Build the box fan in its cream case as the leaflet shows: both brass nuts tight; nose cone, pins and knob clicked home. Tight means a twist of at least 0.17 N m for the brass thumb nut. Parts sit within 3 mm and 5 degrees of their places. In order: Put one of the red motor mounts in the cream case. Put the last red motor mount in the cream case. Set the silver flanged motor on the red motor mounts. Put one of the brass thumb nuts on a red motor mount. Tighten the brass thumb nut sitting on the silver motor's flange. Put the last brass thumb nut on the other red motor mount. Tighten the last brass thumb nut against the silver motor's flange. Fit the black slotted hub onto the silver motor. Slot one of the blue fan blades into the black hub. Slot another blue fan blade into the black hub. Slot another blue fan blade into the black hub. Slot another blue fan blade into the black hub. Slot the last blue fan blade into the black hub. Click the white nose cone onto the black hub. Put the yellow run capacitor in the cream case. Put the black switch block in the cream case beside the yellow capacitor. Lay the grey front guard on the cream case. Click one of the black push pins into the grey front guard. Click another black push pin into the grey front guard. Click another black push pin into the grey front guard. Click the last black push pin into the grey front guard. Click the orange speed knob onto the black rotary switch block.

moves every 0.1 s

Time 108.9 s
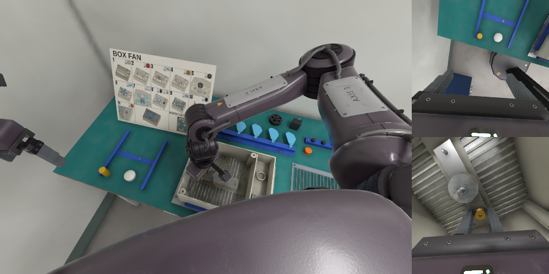C558 R497656307500600500444500417029e562558328 L404591292500600501599500488110e379513222

R501499499500446500500e494487502
R501499499500446500500
R501499500500447500500
R501500500500447500500
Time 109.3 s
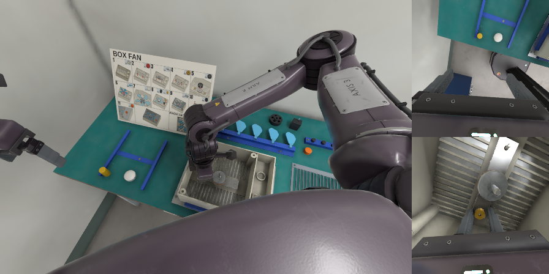C558 R497656307500600500524500403029e560553328 L404591292501600501599500488110e379513222

R501500500500446501500
R501499499500446501500
R501499499501446500500
R501500499501447500500e490488501
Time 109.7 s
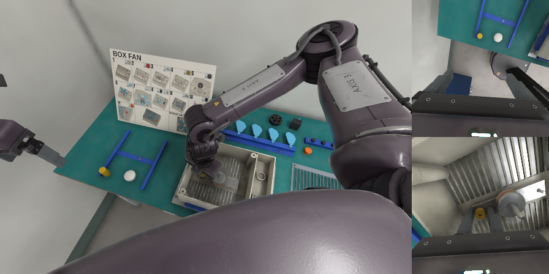C558 R497656307500600500588500452029e557549329 L404591292501600501599500488110e379513222

R501500500500447500500
R501499500500446500500
R501499499500446500500e492485500
R501499499500446501500
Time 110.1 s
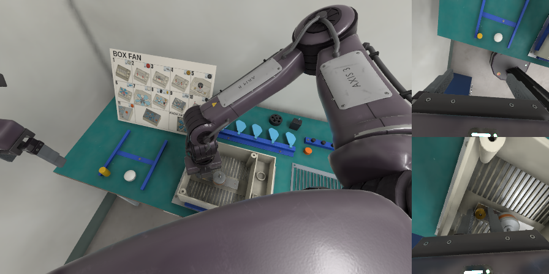C558 R497656307500600500595500532029e554543329 L404591292501600501599500488110e379513222

R501499499500446501500e496495499
R501500499500447500500e501505500
R501499500500447500500
R501499500500446500500e500500500
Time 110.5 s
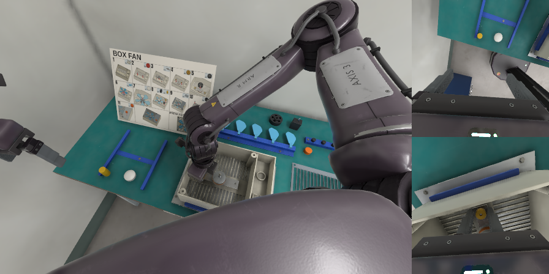C558 R497655307500600500540500591029e553541329 L404591292501600501599500488110e379513222

R501500499500446501500
R501500499500447501500e501503500
R501499500501448500500
R501500500500453500471e498500500
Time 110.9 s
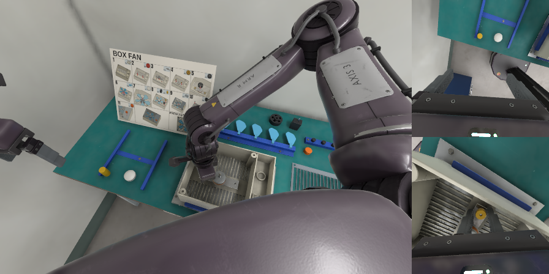C558 R497656307500600500461500592029e552541329 L404591292501600501599500488110e379513222

R501499499500470500500
R501499499500487500500
hold
hold
